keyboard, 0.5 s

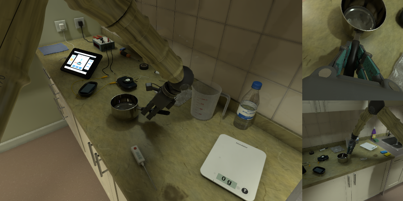R -6 517 610, -48 85 22, 41 0 91, 19. Camera 570, 0 60 80, 100 -1 0

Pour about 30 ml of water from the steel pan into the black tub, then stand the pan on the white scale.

> a7 r25 w3 x19
